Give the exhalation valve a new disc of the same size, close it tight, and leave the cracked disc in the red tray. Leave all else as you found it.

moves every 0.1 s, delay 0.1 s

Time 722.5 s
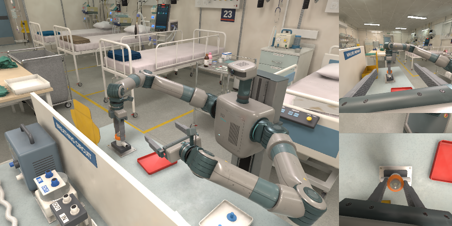C526 R434675523500600500566500424055e465617602 L493623454449507586585485551128e606648384

R501499501500487500510e500499496
R501500501500521500509e507479495
R501499501500547500500
R501498501500562500500
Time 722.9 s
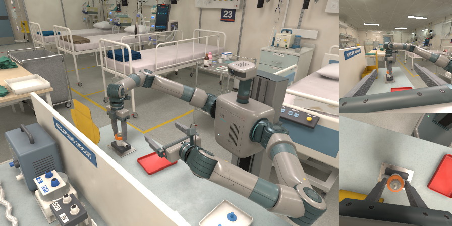C526 R434675523500600500572500430064e465616602 L493623454449507586585485551128e606648384

R501499501500567500500
R500499501500567500500
R500499501500567500500e505489495
R501498500500567501500
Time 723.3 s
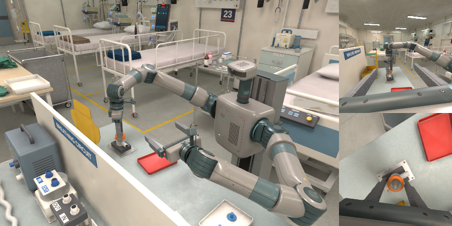C526 R434675523500600501511501401064e468608601 L493623454449507586585485551128e606648384

R501499501500567501500
R501499500499565501500e503493496
R501499501499563500500
R501499501499564500500e502495496
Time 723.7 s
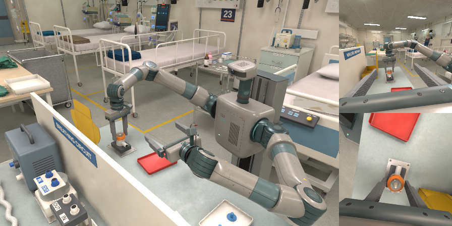C526 R434675523500600501428500430064e470603600 L493623454449507586585485551128e606648384

R500499501500565500500
R501499501500567500500e504492493
R501499500500567501500e502496495
R501499501500567501500e500500497
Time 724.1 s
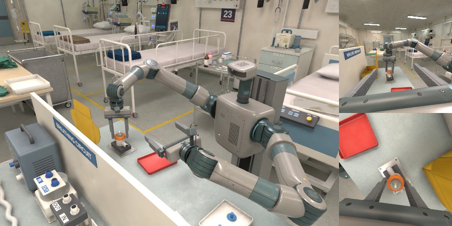C526 R434675523500600500400500502064e472600599 L493623454449507586585485551128e606648384

R501500501500567500500e499501497
R500499501500567500500e499502497
R501499501500567500500e499502497
R501499501500567501500e499502498
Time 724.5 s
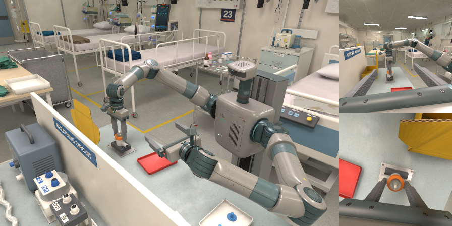C526 R434675523500600500433500574064e472599599 L493623454449507586585485551128e606648384

R501499501500568501500e499502498
R501499501500568501500e499501497
R501499501500567500500e499502497
R501499501500567500500e499502497
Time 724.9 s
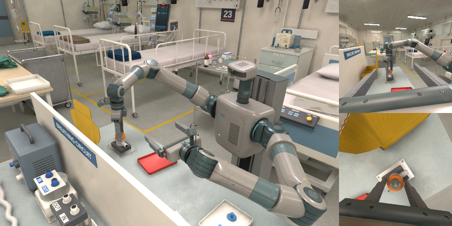C526 R434675523500600501508499600064e472600599 L493623454449507586585485551128e606648384

R500499501500567500500e499502497
R500499500500568500500e499502497
R501499500500567501500e499502497
R501500500500567501500e499502497
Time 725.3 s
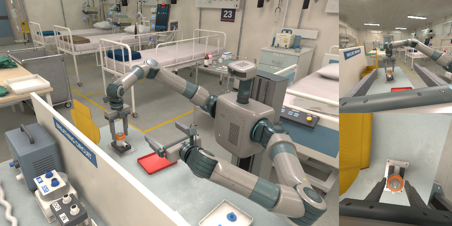C526 R434675523500600500578500562064e472600599 L493623454449507586585485551128e606648384

R501500501500563500500e499502498
R501499501500545500500
hold
R501499501500508500500
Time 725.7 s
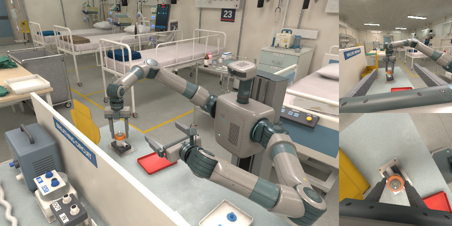C526 R434675523500600501600500500064e472599599 L493623454449507586585485551128e606648384

hold
hold
R500499501500477500480e495509500
R500499500500454500500
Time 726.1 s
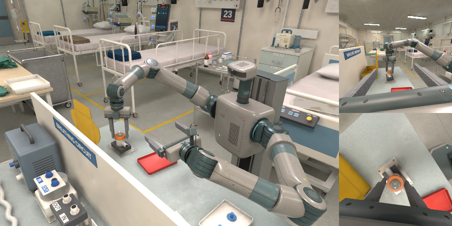C526 R434675523500600501600500498059e473599599 L493623454449507586585485551128e606648384

R501499500500438500500e491517502
R501499501500434500500
R501499501500433499500e491517502
R502499501500432499500
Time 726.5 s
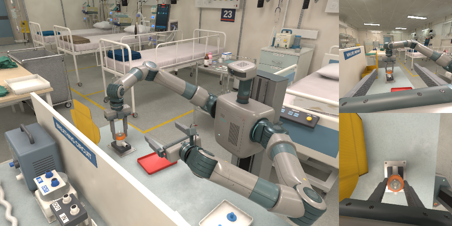C526 R434675523500600501577500564054e470603600 L493623454449507586585485551128e606648384

R502499501500432499500e492516500
R502499501500433499500
R502499501500433499500e493516499
R502499501500433499500
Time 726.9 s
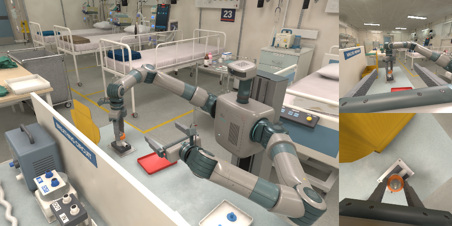C526 R434675523500600500506500600054e468608601 L493623454449507586585485551128e606648384

R502499501501433500500e494515498
R502499501501433500500
R502499501501433500500e494514497
R502499502501433500500
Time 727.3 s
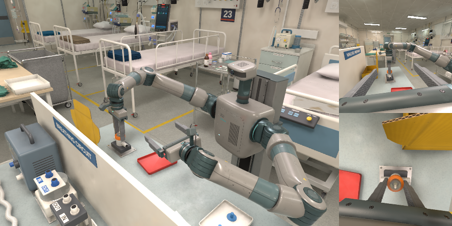C526 R434675523500600500432500573054e466612602 L493623454449507586585485551128e606648384

R502499502501433500500
R502499502501434500500e500500496
R501499502501435500500
R501499502501434500500
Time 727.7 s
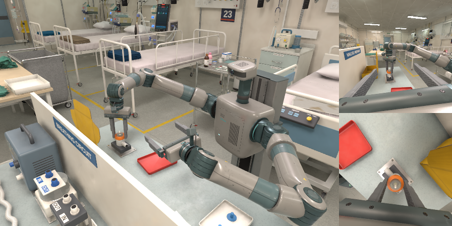C526 R434675522500600500401500511054e465615602 L493623453449507586585485551128e606648384

R501499502501434500500e500499496
R501499502500435500500
R501499502500436500500
R501499502501436500500
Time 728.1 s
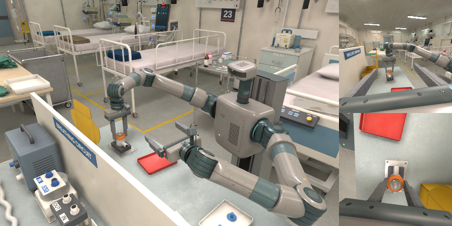C526 R434674523500600500429500429054e466614602 L493623453449507586585485551128e606648384

R501499502501435500500e499501496
R501499501500434500500
R501499501500434500500
R500499501500435500500e500499497
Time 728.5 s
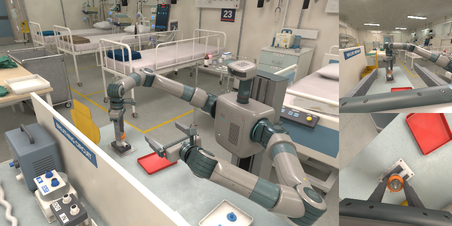C526 R434674523500600500500500400054e465614602 L493623454449507586585485551128e606648384

R500499501500435500500
R501499501501434500500
R501499501500447500500
R501500501500469500500
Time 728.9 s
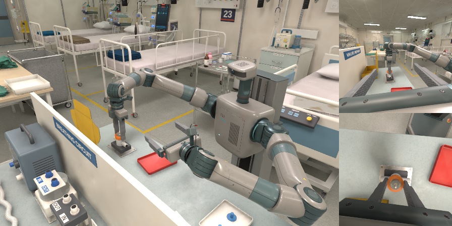C526 R434674523500600500571500430054e466614602 L493623454449507586585485551128e606648384

R500499501500488500500
hold
hold
R501499500500500500510
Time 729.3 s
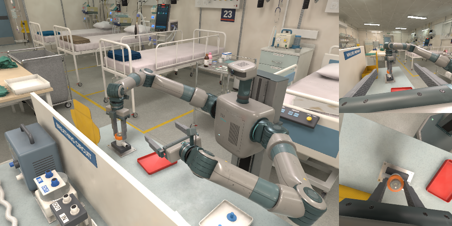C526 R434674523500600500583500444054e465615602 L493623454449507586585485551128e606648384

R501499500500500500508
hold
R501494501e502493496
R501486501e505488496
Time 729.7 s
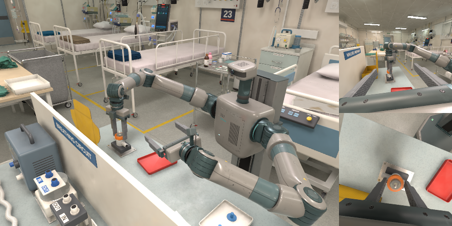C526 R434674523500600501583500444062e465615602 L493623454449507586585485551128e606648384

R501484501
R501489501
hold
hold
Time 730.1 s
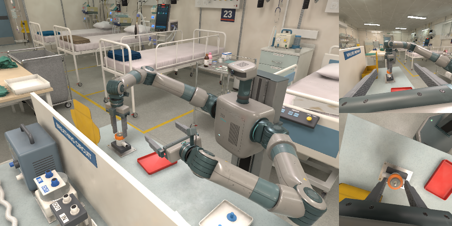C526 R434670523500600500583500444062e467611601 L493623454449507586585485551128e606648384

R501499500500500500467
hold
hold
R501499501
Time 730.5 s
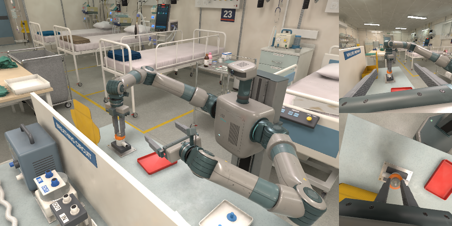C526 R434670523500600501583500444035e467611601 L493623454449507586585485551128e606648384

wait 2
R500493501 L493503510499499499495
R500486501 L484507520497497497486
R500477501 L474512532495495494500
R499472503500501500500 L468516539493493492491
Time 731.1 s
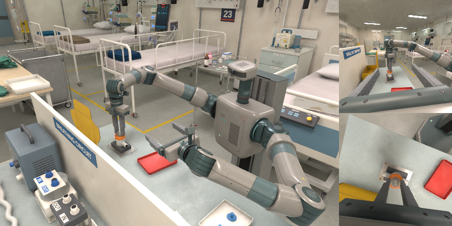C526 R434668523500600501583500444035e467610601 L490624456449509585584485552114e604647385

R491472514500505500500 L464519544491491490500e471464512
R482478526500510500500 L463520544490490489492e468452517
R476487534500516500500 L464519542488489488500
R476495535500519501500 L467518538488488487494
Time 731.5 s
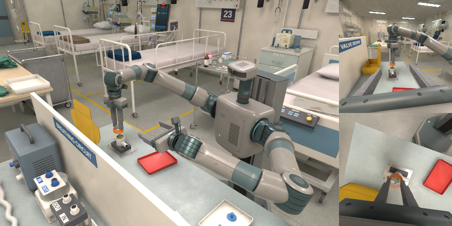C526 R431659526500600501580500439035e469606602 L478630470443522579577481561097e594636389

R478498532500521501500 L471516533487487487500
R479499530500521501500 L474515529488487486494
R478499530500521500500 L476514527487487486500
R476500532500520500500 L476515526487487486494
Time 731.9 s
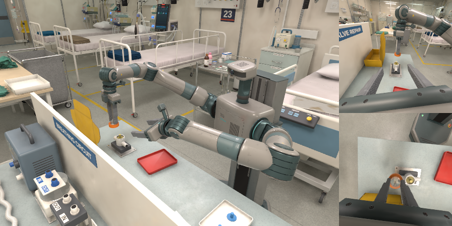C526 R423658538500600500563500422035e470606608 L467637483438542566564480574085e585613399

R478500530500516500500 L477515525487487487500
R482499526501511501500 L477514524487487487494
R490499516 L478513525488488487500
R496498507 L477513526488488487493
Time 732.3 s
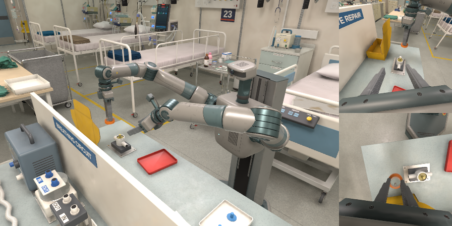C526 R415659548500600500545500411035e470607611 L458642492438562548549482585073e575591419

L476515529488488487500
L474516532487488487490e459480582
L471517537488488487500
L468517540488488488491
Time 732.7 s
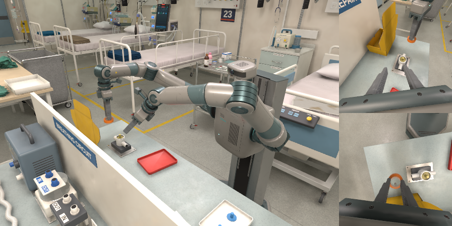C526 R413659550500600501544501410035e470607612 L449648502444577530534488593056e562580444

L467519542490489490500
L468521541491491492497
L475526533494494494500e458538546
L483530523496496497500e467537525
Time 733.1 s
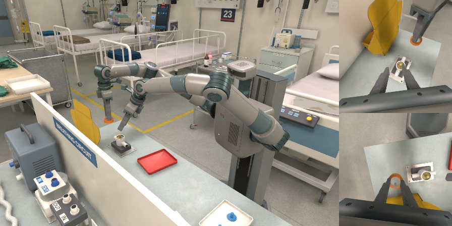C526 R413659550500600501544501410035e470607612 L438655517453587512520497598044e547584473

L491529511e477530505
L496524504e485522497
L500514502
hold
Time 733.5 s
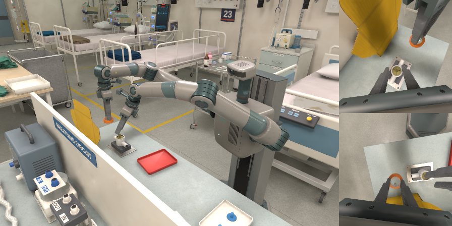C526 R413659550500600501544501410035e470607611 L433665523455589507517500599044e538594478

hold
hold
hold
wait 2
L502498499
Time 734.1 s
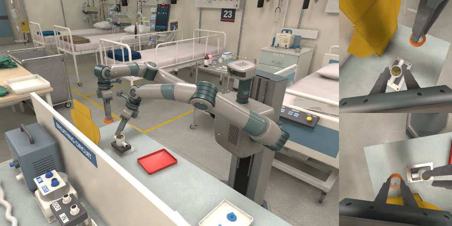C526 R413659550500600501544501410035e470607612 L433667523455589507517500599044e538595477

R502498499 L503498499
hold
hold
hold
hold
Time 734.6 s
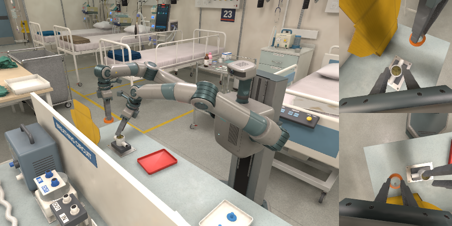C526 R413659550500600501544501410035e470607611 L433667523455589507517500599044e538594477

L501504500500500499490
L502509500500500499480
L502514500
L502514500
hold
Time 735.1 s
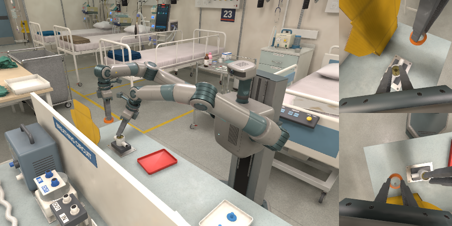C526 R413659550500600501544501410035e470607611 L433669523456589507517500599024e537595477

hold
L502500500
L502500500500500500484
hold
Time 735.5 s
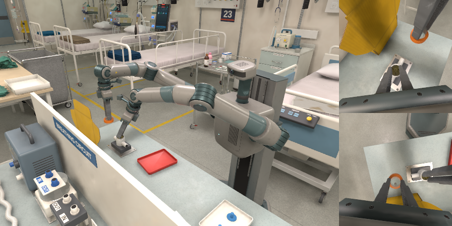C526 R413659550500600501544501410035e470607611 L433672523456589507517500599024e537596477

hold
hold
L501499499
L501499499500500500497
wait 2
L501493500
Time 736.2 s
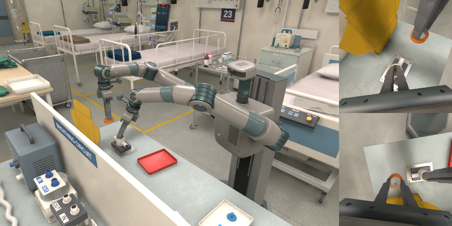C526 R413659550500600501544501410035e470607611 L433672523456589507517500599011e537596477

L502486500
L502475499
L506470497
L520476488
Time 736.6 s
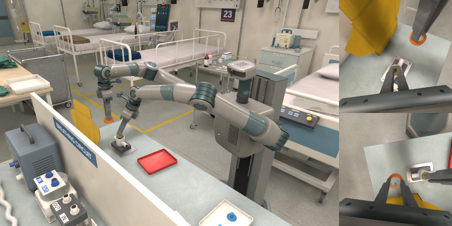C526 R413659550500600501544501410035e470607611 L433667523456589507517500599011e537595477

L536488478500498500500
L548500470501497500500
L553506467501495500500
L554509467500494499500e536470473
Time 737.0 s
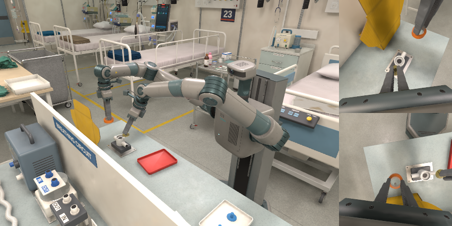C526 R413659550500600501544501410035e470607611 L445663515455589507514500599011e545586469

L555510466500494499500e536471479
L555511466500494499500e537473482
L555511466500494499500e536476482
L554512466500494499500
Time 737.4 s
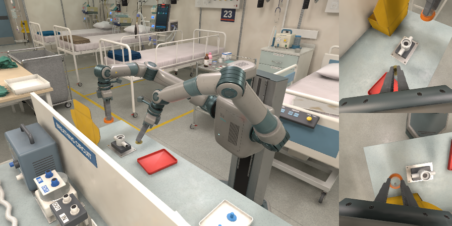C526 R413659550500600501544501410035e470607611 L463667503455589504507500600010e559575461

L551515468
L540525476500497499500e517492490
L527535484e500504490
L514538492e487514490
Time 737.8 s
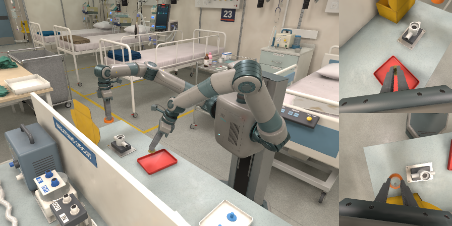C526 R414658550500600501544501410035e470607611 L479674493455589502502499600010e571567456

L507534497e481518489
L503526499e483517490
L502517500e486514492
L501509500e491510494
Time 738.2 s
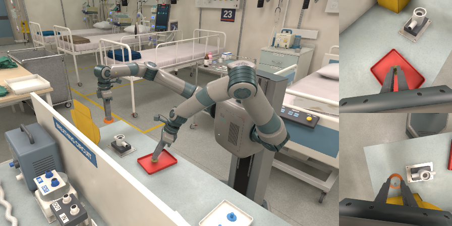C526 R413659550500600501544501410035e470607611 L481686492455590501502499600011e567572453

L501503500e494506497
Le497504498
hold
hold
L501499500500500500515
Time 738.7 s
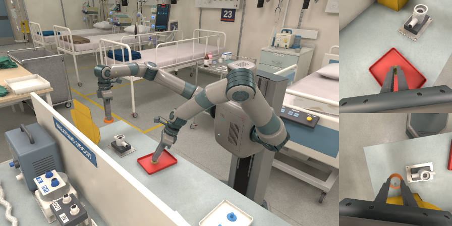C526 R413659550500600501544501410035e470607612 L481687492455590501502500600010e565574452

hold
hold
hold
L502495500
L502486499
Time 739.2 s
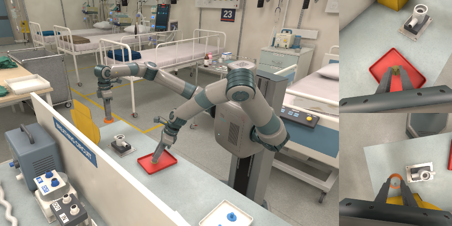C526 R413659550500600501544501410035e470607611 L481687492456590501502500600025e565574452

L504474497500500501503
L508462492500499500500
L517461482500497500500
L529470469500493500500e536493470
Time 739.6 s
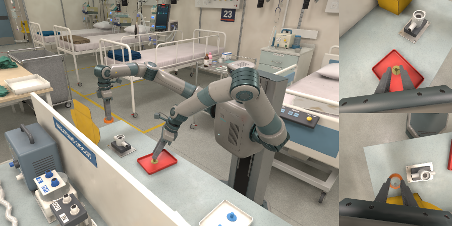C526 R413659550500600501544501410035e470607611 L482680491455589501501500600028e570572449

L540483458500489500503e539498463
L545492452500487500500e539506455
L546497450500484499500e537512453
L545499450500482499500e536515455
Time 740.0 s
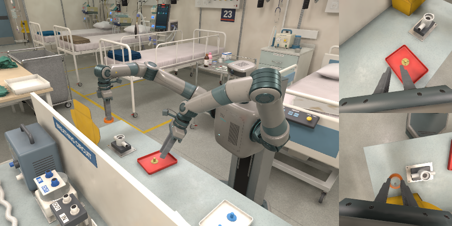C526 R413659550500600501544501410035e470607611 L494672478455589496491500600031e584570437

L544499452500480499503e535516461
L543499454500479499500e532519463
L541499457500478499500e530515471
L539499459500477499500e527516473
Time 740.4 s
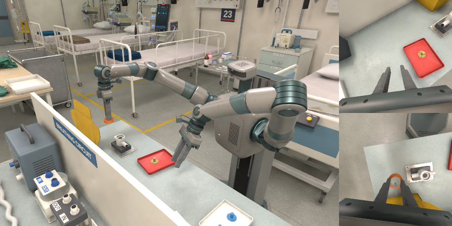C526 R413659550500600501544501410035e470607612 L509672461458590487468499595034e597575422

L537499460500477499500e525516476
L536499461500478499500e524520474
L537499461500478499504e525520476
L538499460500478499500e527518480
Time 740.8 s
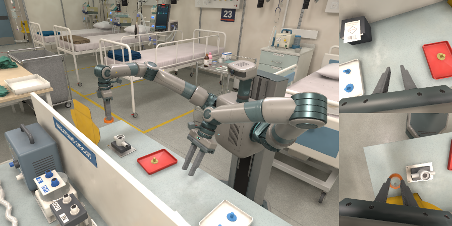C526 R413659550500600501544501410035e470607612 L520672449462590478447499585034e608581412

L540499458500478499500e531521479
L543499456500478499500e534530474
L546499453500479499503e539533475
L547499452499481499500e543538474
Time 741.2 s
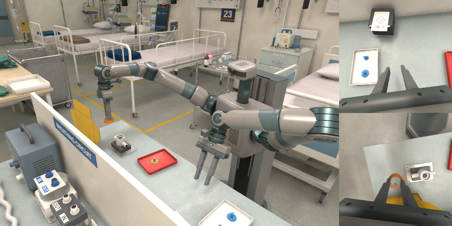C526 R413659550500600501544501410035e470607612 L535671432471590468424499565038e620589403

L547500452499484499500e546541477
L546502453499486499500
L541509458500489499500
L532518468500492499500
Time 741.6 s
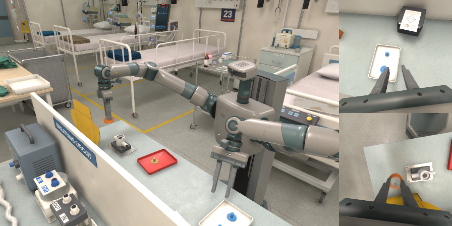C526 R413659550500600501544501410035e470607611 L551672415479591463412499548041e636603395

L520525480499496499503e516533488
L510526490499498499500e503526490
L504520497
hold
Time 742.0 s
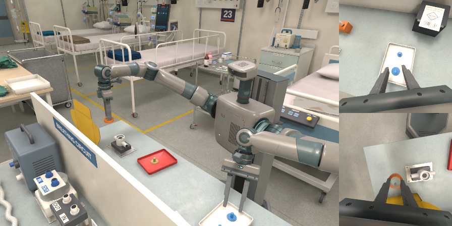C526 R414658550500600501544501410035e470607611 L559679406482591462409500542044e645615390

L501503501
hold
hold
hold
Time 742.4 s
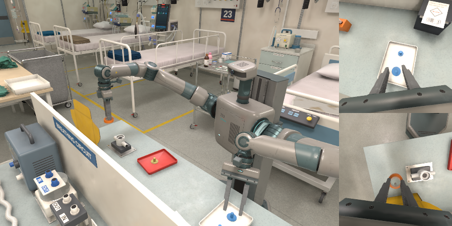C526 R413659550500600501544501410035e470607611 L559682406483591462409500542044e645617390

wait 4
L500499501
hold
hold
hold
L501505502500500501489
L502510503500500501479
L502514503
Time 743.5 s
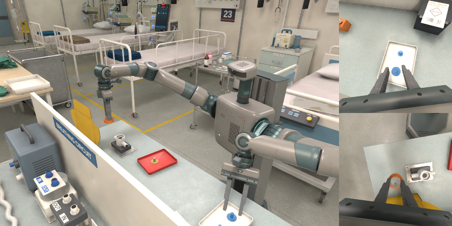C526 R413659550500600501544501410035e470607611 L559683406483591462409500542033e644617390

L502514502
L502509502
hold
hold
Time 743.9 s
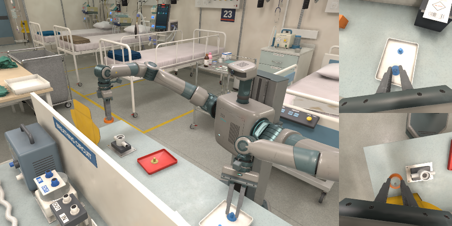C526 R413659550500600501544501410035e470607611 L560687407482591462409500542023e644620389

hold
L501499500500500500484
hold
hold
